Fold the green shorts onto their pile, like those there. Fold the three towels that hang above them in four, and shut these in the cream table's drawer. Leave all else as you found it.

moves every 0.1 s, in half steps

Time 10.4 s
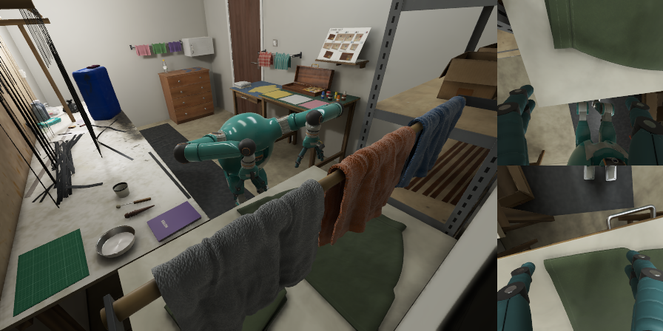C533 R500663449500600501591500542126t500425646i512574647m488574647e428618465 L576653493499600500409499458126t500575645i512426647m488426647e621607552

hold
E501490
E504464
E507432
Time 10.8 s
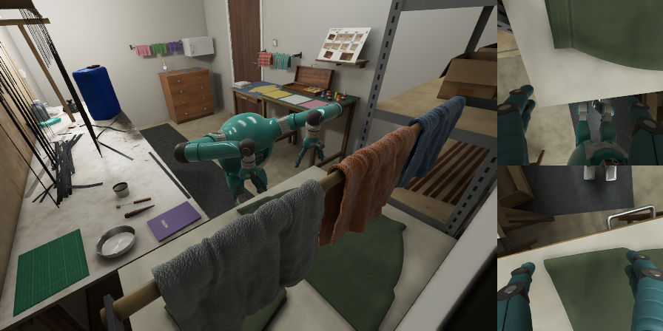C533 R500663449500600501591500542126t500425646i512574647m488574647e428618465 L576653493499600500409499458126t500575645i512426647m488426647e621607552

E510407
E511402
E509418
hold
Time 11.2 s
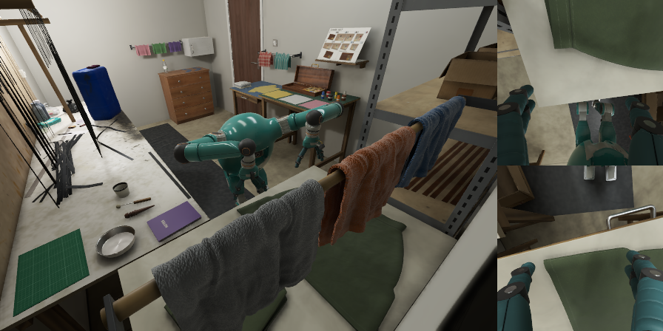C533 R500663449500600501591500542126t500425646i512574647m488574647e428618465 L576653493499600500409499458126t500575645i512426647m488426647e621607552

hold
hold
hold
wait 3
R500498500 L500498500
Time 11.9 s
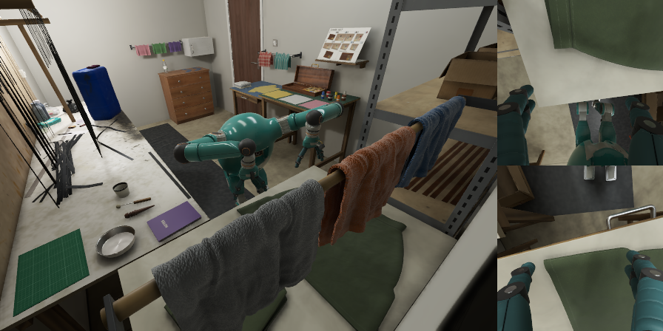C533 R500663449500600501591500542126t500425646i512574647m488574647e428618465 L576653493499600500409499458126t500575645i512426647m488426647e621607552

R500492500e501500498 L500492500e502504496
R500482500e501496498 L500482500e503504493
R500472500e501486498 L500472500e503496493
R500462500e502476501 L499462502e501484494
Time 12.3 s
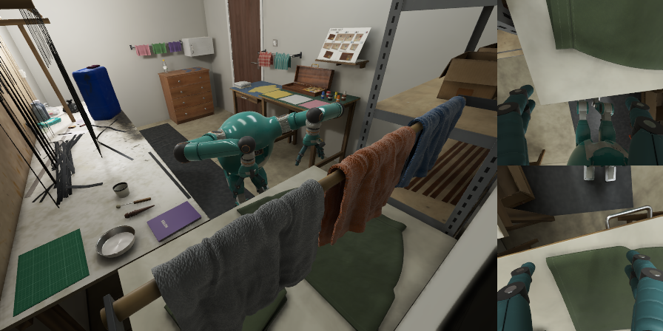C533 R500659449500600501591499542126t500425646i512574647m488574647e428616465 L576649493499600500409499458126t500575645i512426647m488426647e621607551

R499454502e504470502 L499454502498500499500e498476495
R499446502498500499500e504466502 L500448500e496472494
R500444500e503462503 L500446500e494468495
R500454500e503464503 L500454500e495468497
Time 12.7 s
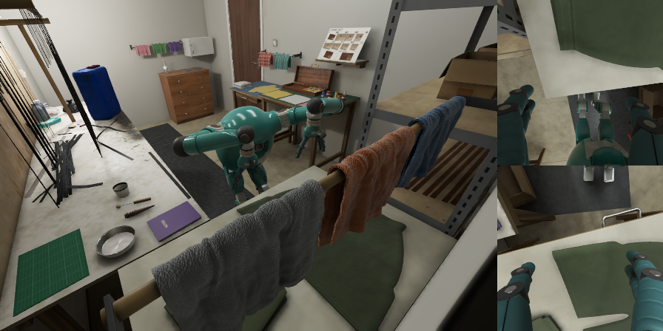C533 R500648449501600500591499542126t500425646i512574647m488574647e429609466 L576638493499600499409499458126t500575645i512426647m488426647e621601550

R500460500e504466502 L500460500e495470497
R500458500e503464503 L498458499e495466497
R500456500e502460505 L500456500e496462500
R500454500e502456505 L499454502e495460502
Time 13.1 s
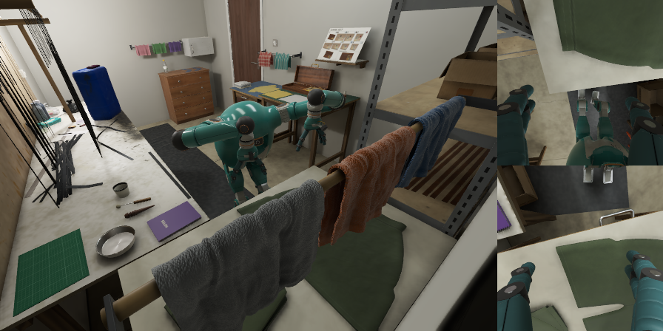C533 R500639449501600500591499542126t500425646i512574647m488574647e430601466 L576628493499600499409499458126t500575645i512426647m488426647e620594550

R499452502e501454507 L499454502e494458504
R499456502e501456507 L500456500498500499500e494460504
R500458500e500456509 L500456500e494460504
R500450500498500499500e501450512 L500450500e491454505
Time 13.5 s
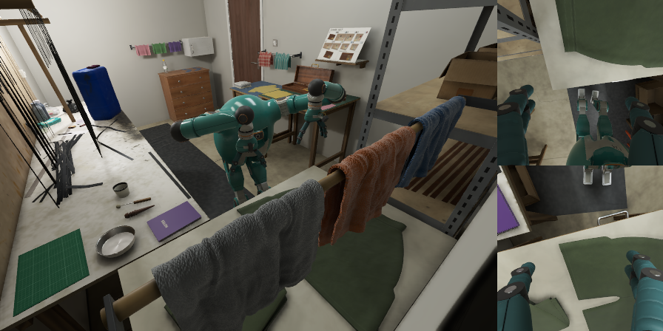C533 R500629450501600500591499542126t500425646i512574647m488574647e430591468 L576618493500600498409499458126t500575645i512426647m488426647e618585551

R500454500e501452512 L499454502e490454507
R499458502e501456512 L499458502e491456509
R499460502e500456513 L500460500e489458510
R500454500e501450516 L500454500498500499500e486454511
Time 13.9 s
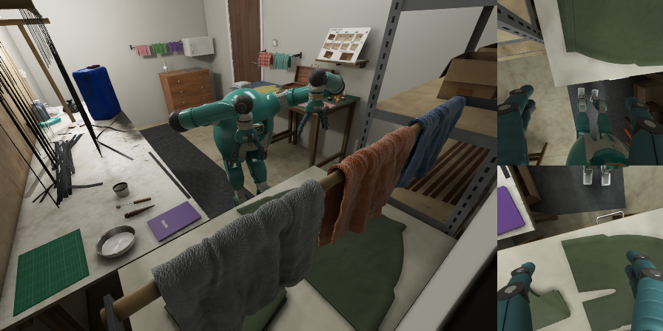C533 R500619450501600499591499542126t500425646i512574647m488574647e430581471 L575608494500600498409499458126t500575645i512426647m488426647e616575552

R500460500e502452519 L499460502e485456513
R499460502e503452521 L499460502e483456514
R500460500e506452525 L500460500e478454514
R501472498e508458526 L501470498502500501500e475460515
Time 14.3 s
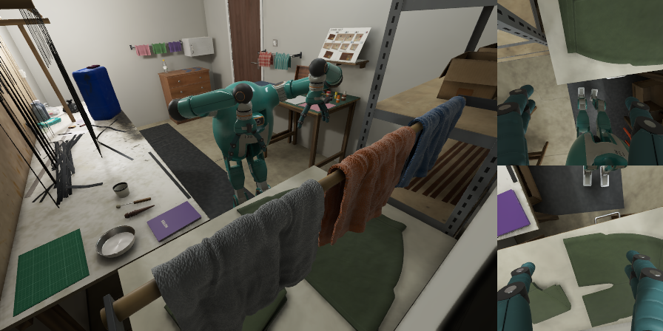C533 R500609450501600499591499542126t500425646i512574647m488574647e431570475 L575599494500600497409499458126t500575645i512426647m488426647e612565555

R501488498502500501500e512468527 L502486496e474470514
R499498497e511484518 L503498495502500501500e481488507
R500506496502500501500 L503508497502500501500
R502514496
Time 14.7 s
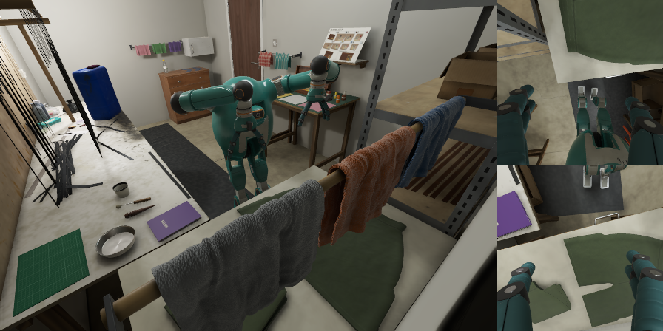C533 R500609449500600501591499542126t500425646i512574647m488574647e433566479 L576598493499600500409499458126t500575645i512426647m488426647e608562557

R503496499500500500500 L501496498500500500500
hold
hold
hold
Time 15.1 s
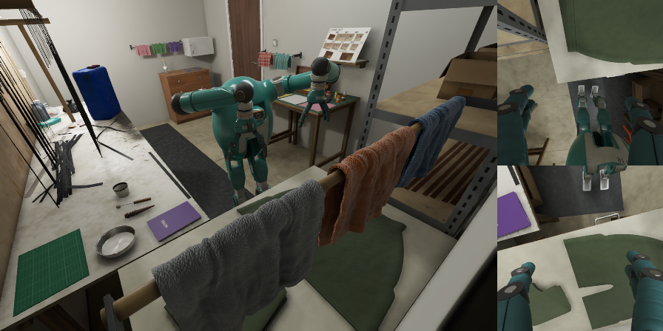C533 R500609449500600501591499542126t500425646i512574647m488574647e434567479 L576598493499600500409499458126t500575645i512426647m488426647e609562557

B501496503
B502490507
R496498498 B503484511
B505479514
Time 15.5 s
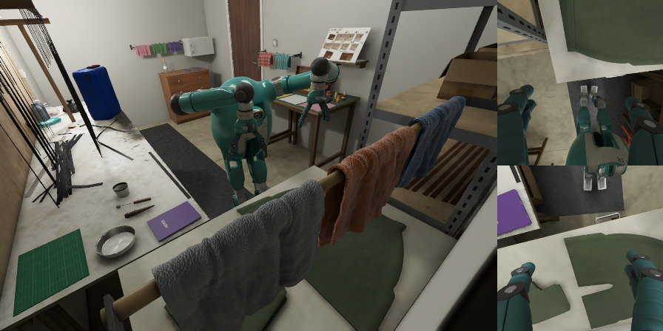C533 R500609447500600501590500544126t500425646i512574647m488574647e433567476 L575598492499600500410499457126t500575645i512426647m488426647e606562557

B506474518
B507469521
B508467523
B508466524
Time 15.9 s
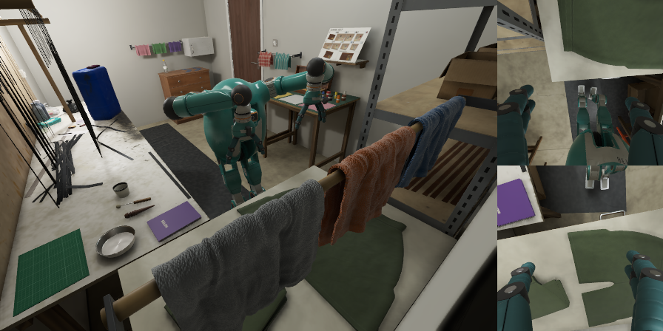C533 R498609440500600501587499549126t500425646i512574647m488574647e429567464 L570598489499600500413499451126t500575645i512426647m488426647e598562555

B508465525
B508466524
B508468522
B507471520
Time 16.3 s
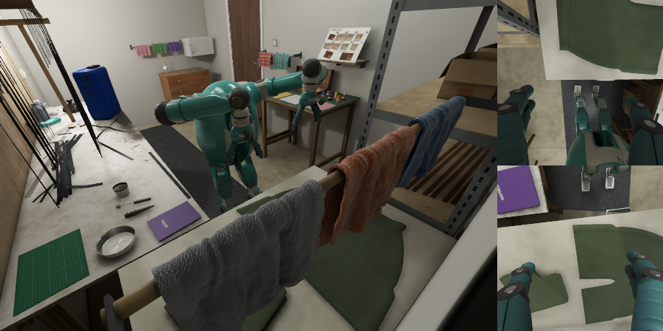C533 R497609431500600501583499555126t500425646i512574647m488574647e427567450 L565598485499600500416499445126t500575645i512426647m488426647e588562554

B505476517
B504481513
B503487509
B502493505
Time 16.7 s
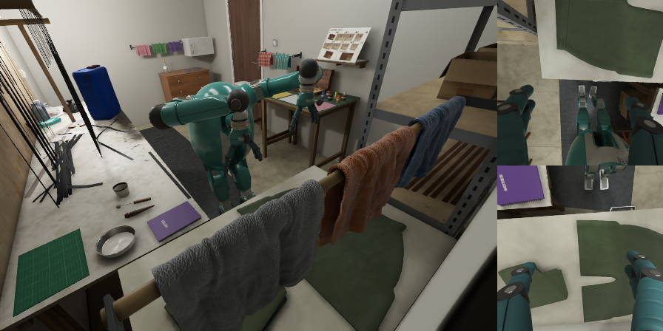C533 R496609426500600501581499559126t500425646i512574647m488574647e425567442 L562598483499600500419499442126t500575645i512426647m488426647e582562552

hold
hold
hold
hold
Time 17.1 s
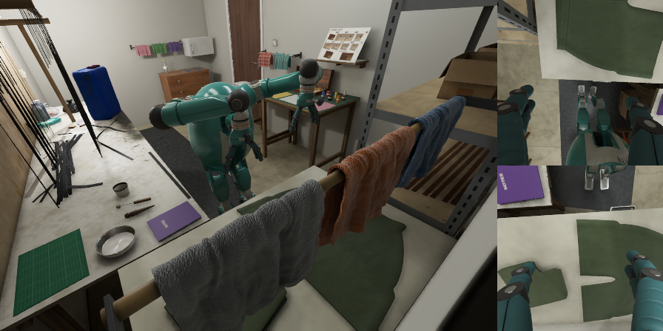C533 R497608426500600501581499559126t500425646i512574647m488574647e425567442 L562598483499600500419499442126t500575645i512426647m488426647e582562552

hold
hold
hold
hold
R500500500 L500500500 E500508
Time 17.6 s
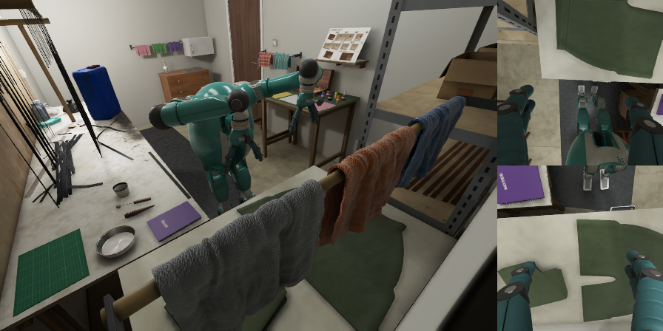C533 R497608425500600501581499559126t500425646i512574647m488574647e425567441 L562598483499600500419499442126t500575645i512426647m488426647e582562552

E500532
E500562
E500584
E500587
